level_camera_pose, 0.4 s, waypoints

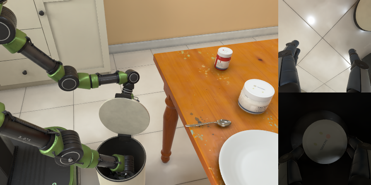R -86 1217 630, 20 97 11, 93 -16 -33, 81, tips 0 -49 145, 12 50 147, -12 48 147. L -60 1029 959, 13 99 -3, -63 6 -77, 126, tips 0 75 145, 12 -74 147, -12 -74 147. Camera 1312, 0 67 74, 100 0 0
R478804407520597511593484467081t500500500i500500500m500500500 L485757490513599497437506423126t500500500i500500500m500500500

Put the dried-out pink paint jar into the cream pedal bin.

R479804407520597511593484467096t500490500i500508500m500507500 L485757490514599497437507423126
